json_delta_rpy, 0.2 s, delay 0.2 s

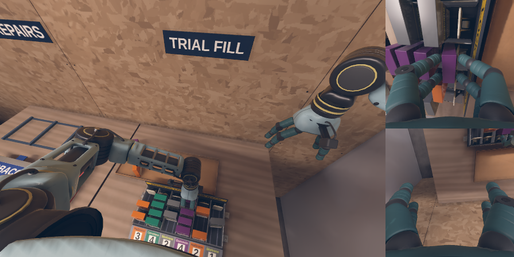R 441 -181 442, 0 0 -100, 0 100 0, 112, tips 19 -66 131, 19 66 131, -19 66 131, -19 -66 131. L 297 90 107, -17 -1 -99, 98 9 -17, 25, tips 19 20 130, 19 -21 131, -19 -21 131, -19 20 131. Base. Head 17 49. Camera 129 23 786, 63 20 -75, 30 -95 0

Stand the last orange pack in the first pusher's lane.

{"left": {"position": {"x": 1.3, "y": 12.6, "z": 13.4}, "rotation": {"roll": -0.5, "pitch": -0.2, "yaw": -2.6}, "grip": 0.27, "thumb": {"thumb_x": 0.0, "thumb_y": 2.2, "thumb_z": 0.0}, "index": {"index_x": 0.0, "index_y": -1.6, "index_z": 0.1}, "middle": {"middle_x": 0.0, "middle_y": -2.3, "middle_z": 0.0}, "ring": {"ring_x": 0.0, "ring_y": 2.2, "ring_z": 0.0}}}
